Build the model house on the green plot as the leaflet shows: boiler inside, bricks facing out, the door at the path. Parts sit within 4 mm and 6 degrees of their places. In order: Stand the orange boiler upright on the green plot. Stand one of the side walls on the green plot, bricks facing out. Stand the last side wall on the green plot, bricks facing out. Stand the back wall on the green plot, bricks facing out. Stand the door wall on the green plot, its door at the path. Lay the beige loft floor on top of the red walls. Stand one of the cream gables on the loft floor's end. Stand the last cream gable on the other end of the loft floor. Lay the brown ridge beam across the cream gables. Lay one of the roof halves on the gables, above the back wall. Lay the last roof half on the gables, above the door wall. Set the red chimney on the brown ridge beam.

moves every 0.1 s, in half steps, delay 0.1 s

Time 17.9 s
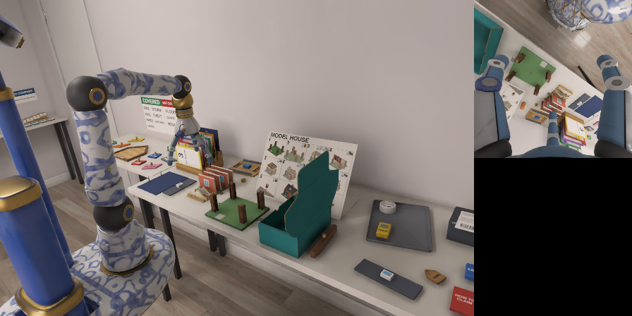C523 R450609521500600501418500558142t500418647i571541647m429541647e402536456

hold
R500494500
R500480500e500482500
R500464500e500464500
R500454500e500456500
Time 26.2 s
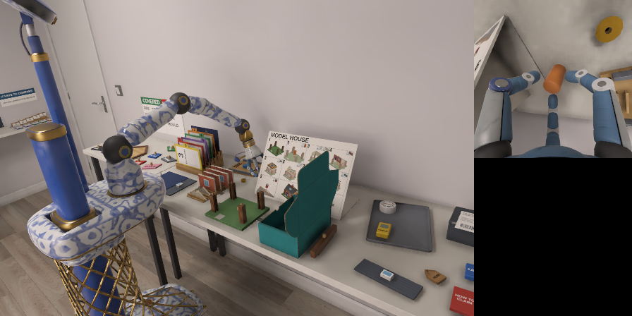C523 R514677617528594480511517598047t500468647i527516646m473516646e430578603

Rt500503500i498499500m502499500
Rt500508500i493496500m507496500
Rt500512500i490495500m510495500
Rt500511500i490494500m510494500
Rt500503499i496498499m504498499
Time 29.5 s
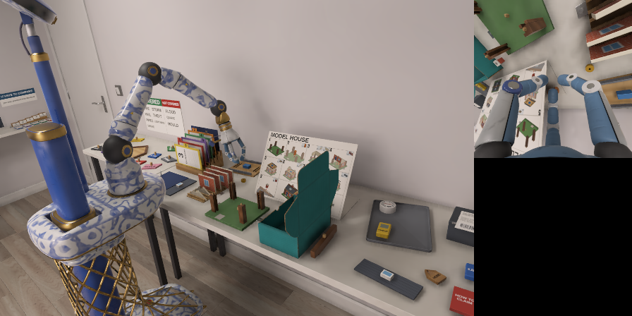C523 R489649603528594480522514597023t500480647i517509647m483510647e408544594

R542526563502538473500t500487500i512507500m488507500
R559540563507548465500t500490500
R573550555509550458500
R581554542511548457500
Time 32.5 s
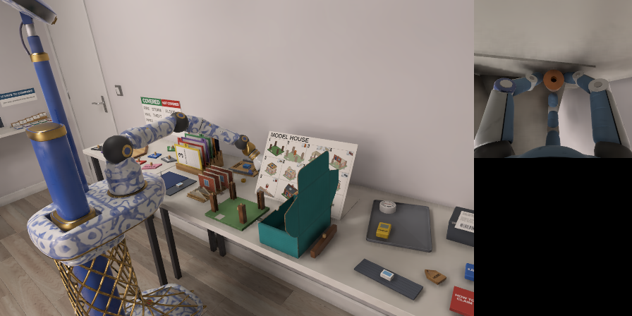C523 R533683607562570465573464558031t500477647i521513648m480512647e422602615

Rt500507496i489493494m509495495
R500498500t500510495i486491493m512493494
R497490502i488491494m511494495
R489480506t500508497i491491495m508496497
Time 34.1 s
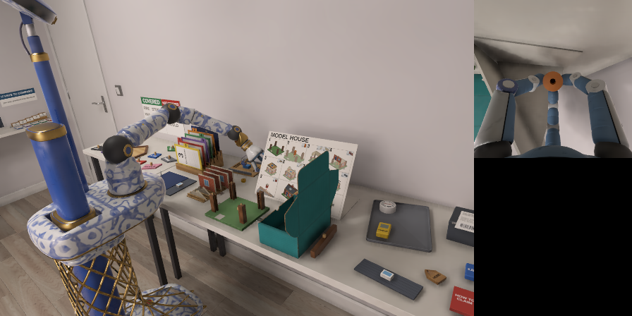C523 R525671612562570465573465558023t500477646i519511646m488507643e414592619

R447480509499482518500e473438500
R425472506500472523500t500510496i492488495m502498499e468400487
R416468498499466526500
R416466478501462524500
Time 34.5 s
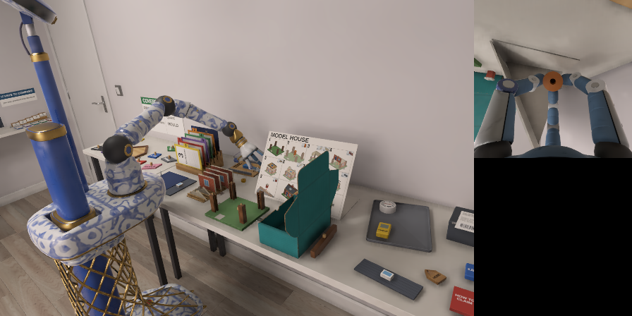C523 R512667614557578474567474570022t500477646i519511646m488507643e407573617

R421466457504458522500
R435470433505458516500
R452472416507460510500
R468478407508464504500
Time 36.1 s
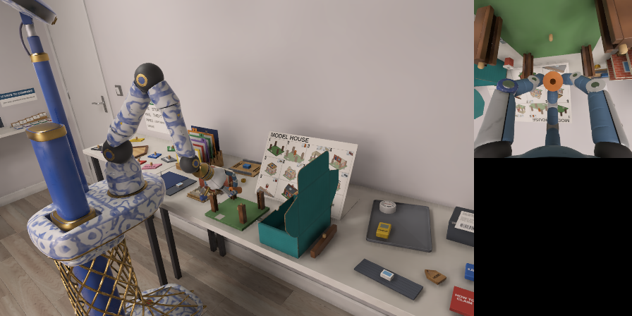C523 R479661545555567549469461587022t500478646i520511646m488506643e427543521

R459562458507482490500
R471548474504488492500
R482532486502492496500
hold
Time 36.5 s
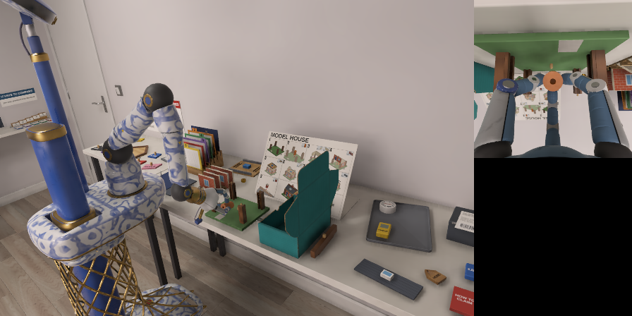C523 R471673537553560560455460580022t500478646i520511646m488506643e433556510

R499504498500500500500
Ri491488494m501501500
hold
R500500500502500499500
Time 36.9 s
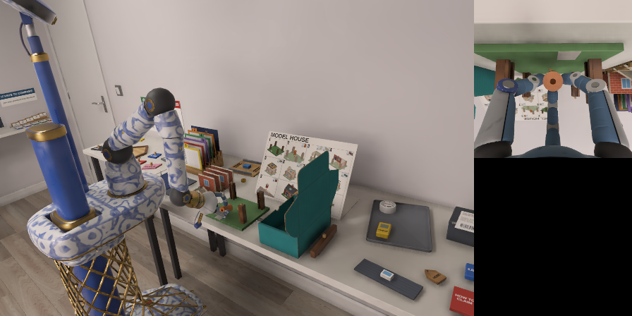C523 R471674537553560560455460580022t500478646i520511646m488506643e434556510

R502508496507500492500
R503518490513500488500
R504520489513502490500
R502516493510502493500
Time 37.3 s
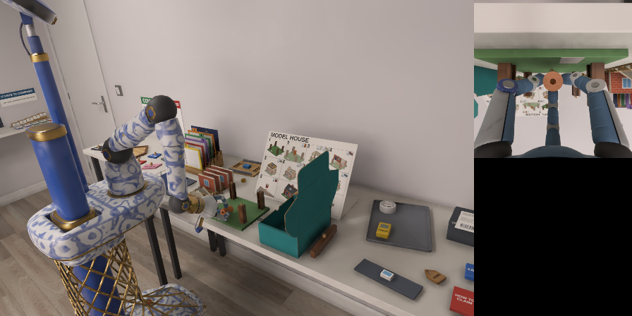C523 R472677536557552564453457577022t500478646i520511646m489507643e435564504

R500514497
R500514500t500508497i493492496m500500499
R500508500500500500500t500503499i498497499m500500499
Rt500499500i501500500m499500500
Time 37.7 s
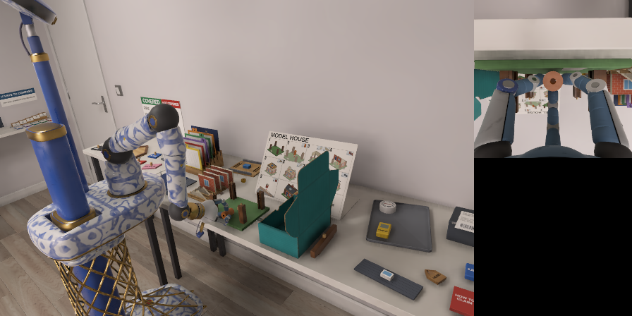C523 R472679535558550565452457576023t500477646i520511646m488507642e436568501

Rt500499500i501500500m499501501
Rt500498500i502500500m498501501
Rt500498500i502501500m497502501
Rt500495500i504502500m493504501
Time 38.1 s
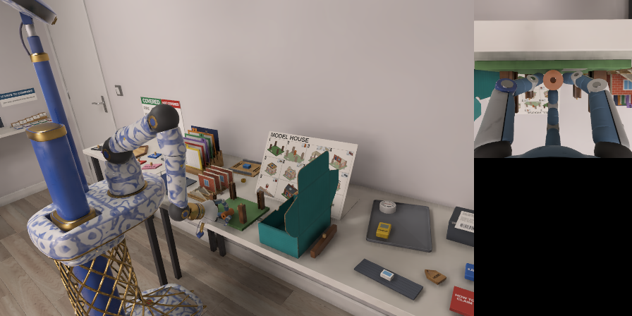C523 R472679535558550565452457576029t500475646i522512646m486508643e436568501

Rt500495500m491505502
Rt500497500m491505502
Ri501501500m493504502
R500496500t500499500i501501500m495503502
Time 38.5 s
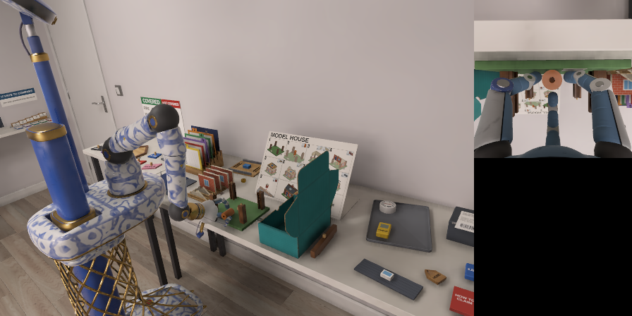C523 R472679535558550565452457576041t500471646i525514646m477513645e436568501

R495484494
R489470486t500498500i502501500m497502501
R486462481500500503500
R487460482495502506500i502501500m498501500
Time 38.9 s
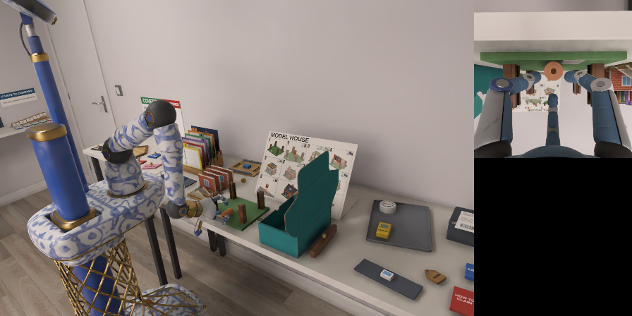C523 R470674533557551564452457577045t500469646i527515646m474515647e433562502

R499468488486510518500
R509478496476518528500
R516482501468524531500
R519482506466528531500
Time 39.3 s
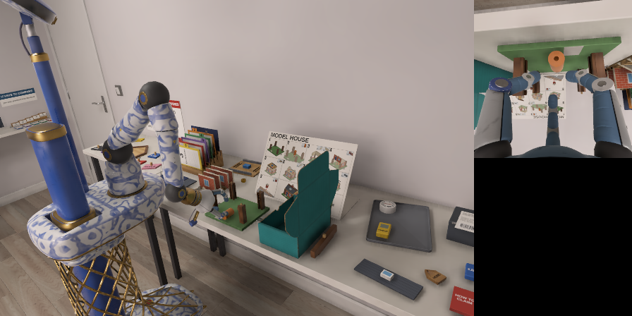C523 R471669531554569548470463588047t500469646i528516646m473516646e428547516

R521484512465530526500
R522486513464530525500
R524486515464532525500
R523488518465534523500
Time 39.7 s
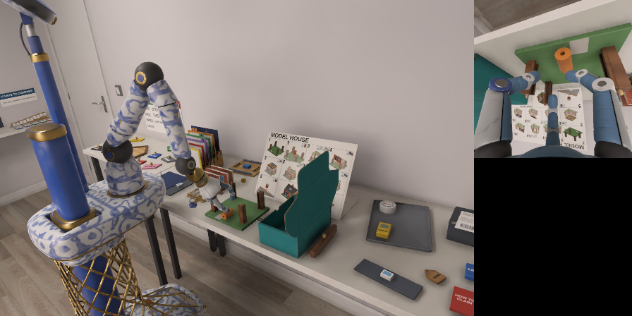C523 R475666532546587516497483599047t500469646i528516646m473516646e422535535

R523490520466534525500
R524492522469534528500
R522492519470536530500e517510532
R518496517474536532500e532520529
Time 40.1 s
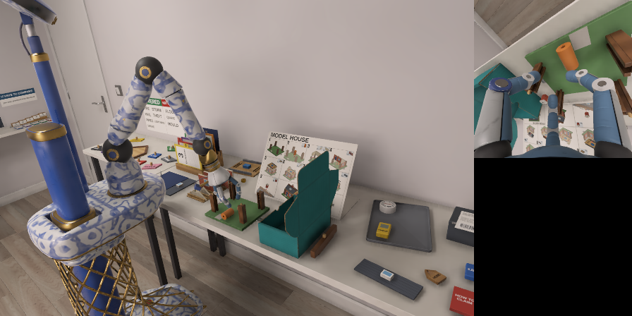C523 R479664536527595486524507597047t500469646i528516646m473516646e422535545

R510500517476534535500
R506502515476534535500
R504504515475532536500
R502508513472532536500
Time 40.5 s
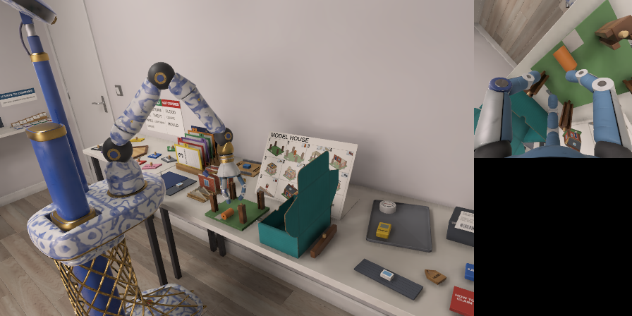C523 R480665539495594467542532585047t500469646i528516646m473516646e432543551

R502512516469532533500
R504516522468530531500
R508520527467526529500
R512522529469522525500
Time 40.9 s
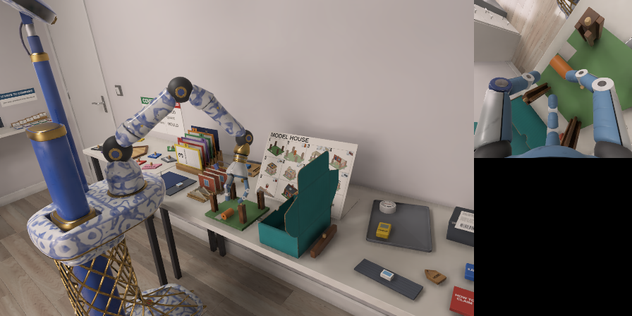C523 R480668544462578451548563561047t500469646i528516646m473516646e446561560

R511516522478514517500
R507512512487508510500
R502506506494504505500
R501502502
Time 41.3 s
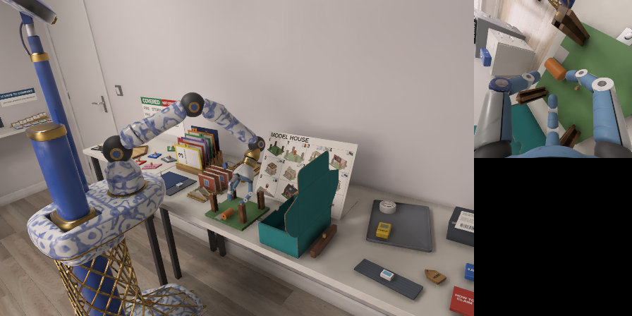C523 R481670547453571447547571553047t500469646i528516646m473516646e451574565

hold
hold
R492514493502502499500
R484526489
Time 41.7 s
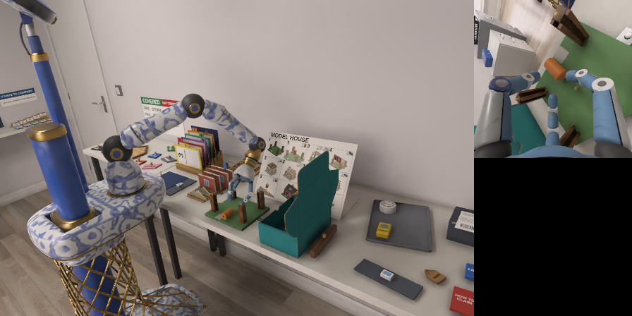C523 R480672546453571448547570553047t500469646i528516646m473516646e451574565

R484528485500502500500
R486524485
R486520485
R485520484
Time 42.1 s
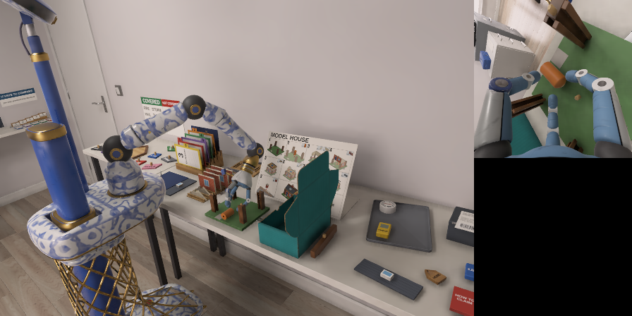C523 R477677543453571448548571552047t500469646i528516646m473516646e452575564

R486518485
R489514488
R495508494
R499502498
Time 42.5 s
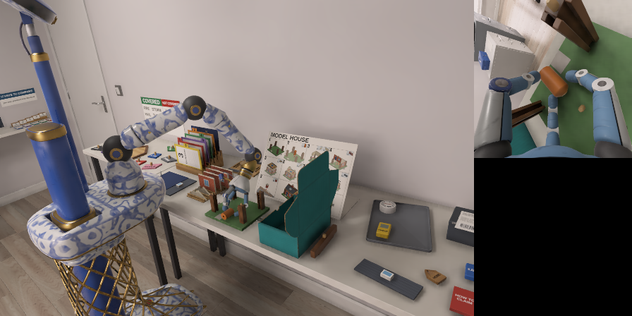C523 R476680541453571448548571552047t500469646i528516646m473516646e452576563

hold
Rt500502500i498499500m502499500
Rt500508500i493496500m507496500
Rt500511500i490494500m510494500
Rt500511500i490494500m510494500
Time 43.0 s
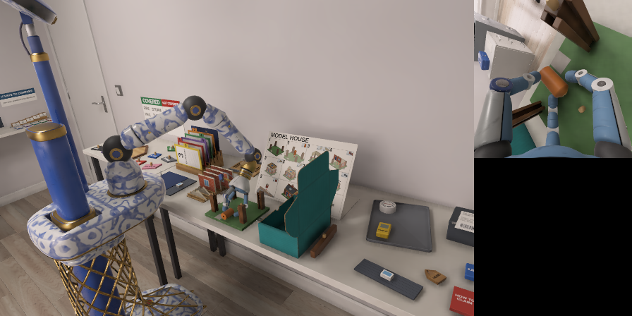C523 R475680541453571448548571552035t500475646i523513647m478513647e452576563

Rt500502500i496498499m504498499
Rt500502498i493497496m507497496
Rt500506496i488494493m512494493
Rt500508496i487494493m513494493
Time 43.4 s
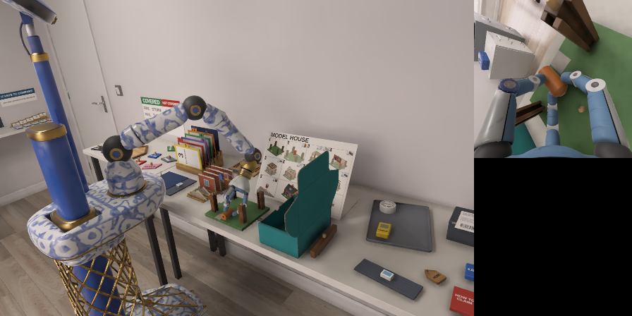C523 R475680541453571448548571552027t500480645i521510646m480510646e452576563

R500498500t500506497
R500488500t500505498i488496495
R500474500
R500462500i487497495
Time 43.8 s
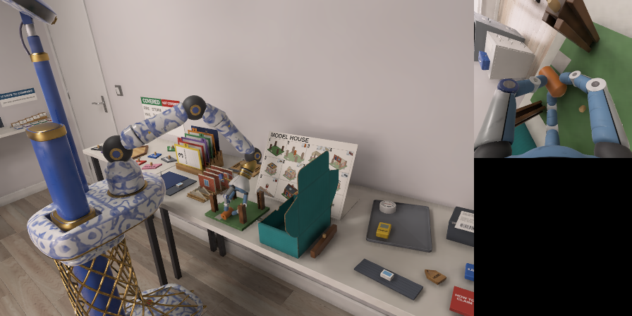C523 R475677541453571448548571552025t500481644i520509645m480509645e451574563

R500458500m513497495
R500464500
R500476500t500503499
R500488500
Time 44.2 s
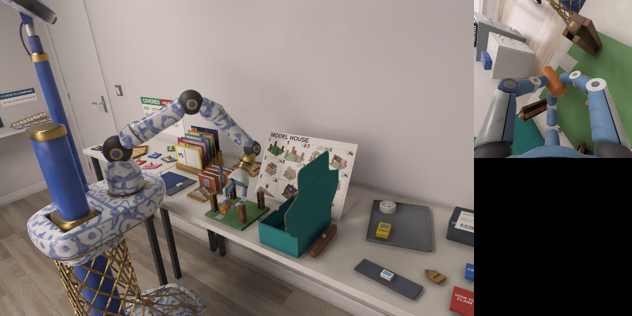C523 R475670541453571448548570553025t500482644i520509645m480509645e449568563

R500496500
hold
Ri487497495
R500498500503500500500m514497495
R507488502515500494500i486498495
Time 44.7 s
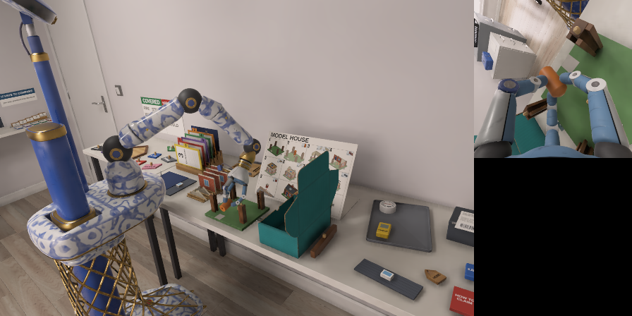C523 R475669541453571448548570553025t500482644i520509645m480509645e449568562

R512478503529500486500m514497494
R512472503542500479500
R514476505548500477500
R508482501550498477500i486497494m515497494
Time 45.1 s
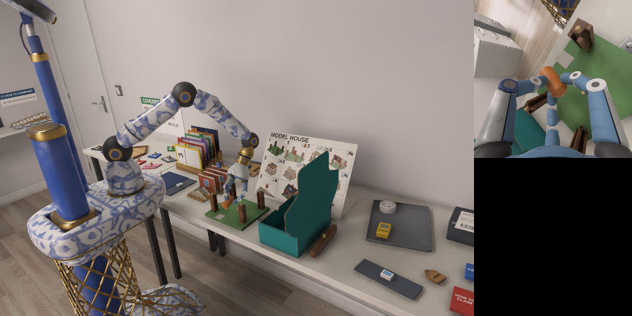C523 R479665542464588470556546569025t500482644i520510646m480509646e443555552

R503490498552498476500t500502499e459448411
R500496497551500472500
R502498499549502469500
R502500503546502468500
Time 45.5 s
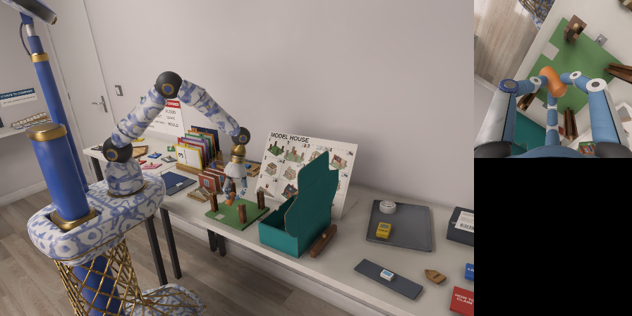C523 R480664543485599504560506580025t500482644i520510646m480510646e433545534

R503504508544502465500i485497494m515498494
R504512512543502461500
R504518515542502459500t500501500
R505522516537500463500i486497494
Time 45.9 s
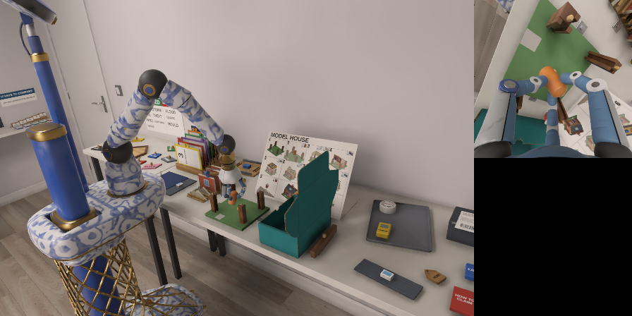C523 R482666546512594533557466575025t500482644i520510646m481510646e425545514

R506522518531500465500
R505516516524502472500i485497494
R502510513516502481500
hold
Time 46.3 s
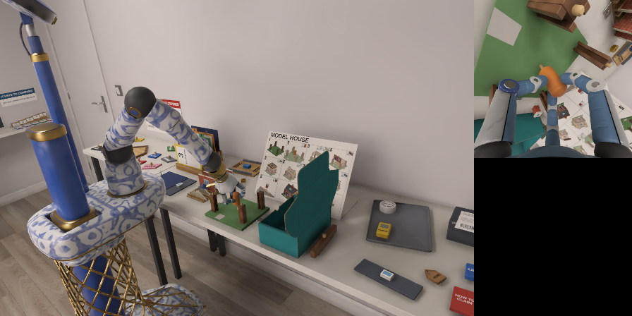C523 R483669549531582547548443567026t500482644i520510646m481510646e420555494

hold
hold
R500500500t500501500i485498494
R502502499
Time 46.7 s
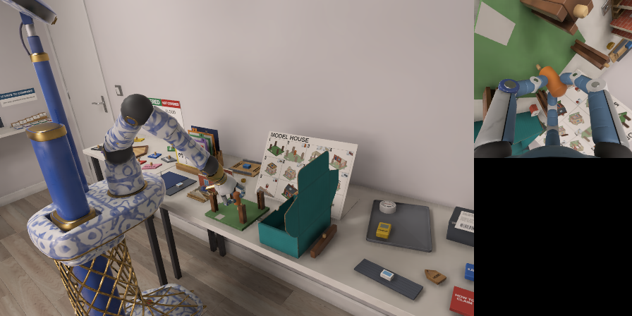C523 R483670550532582548547442567026t500482644i520510646m481510646e419556493

R500510493499500498500
R497518490496500498500
R497516492
R499510498
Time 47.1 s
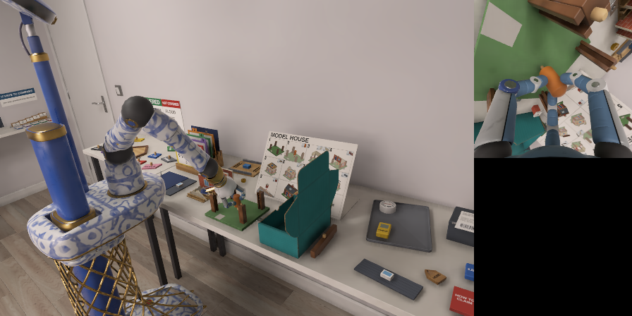C523 R483672548532582547546443568026t500482645i520510646m481510646e420558492

R500512500
R500514500
R501514502t500500499m516498494
R501514502
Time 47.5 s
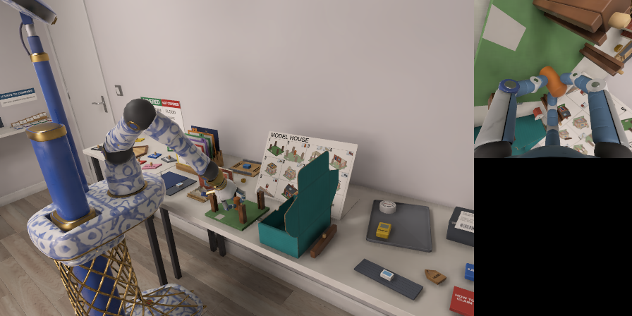C523 R483675548532582547547443568026t500482644i520510646m481510646e422560491

R500508500
Rt500500501
hold
Rt500504499i488494495m512494495
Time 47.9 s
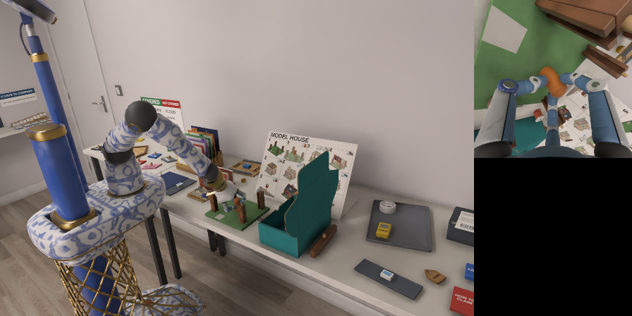C523 R483676548533582547546443568026t500482645i520510646m481510646e422561491

Rt500503498i491496496m509496496
Rt500501499i497499499m503499499
Rt500499500i500501500m500501500
Rt500498500i501501500m499501500
Rt500497501i501502500m499502500
Rt500496501i502502500m498502500
Rt500493501i505504500m495504500
R500500500t500492501
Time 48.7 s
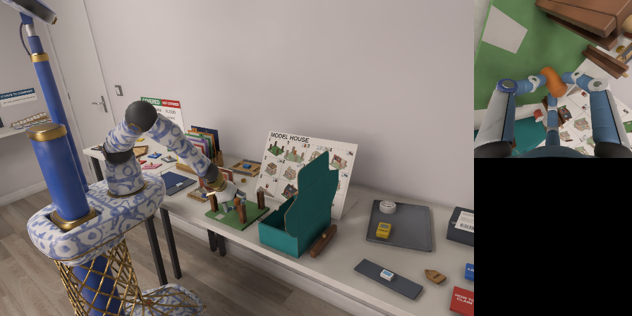C523 R483676548532582547547443568037t500476645i525513646m476513646e422561491

Rt500493501
Ri501502501
R499496498t500497501m499501501
R492478489
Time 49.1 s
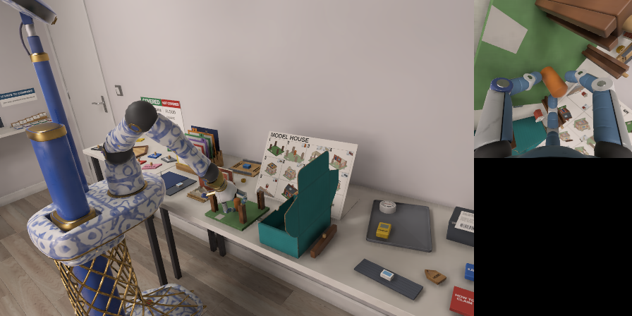C523 R483676548532582547547443568044t500470646i527515647m474515646e422561491

R487456480t500501500i498499500m502500500
R489434488497500502500t500504500i495497500m505498500
R493424510493502508500t500505500
R497432550487502512500t500504500i496497500m504497500
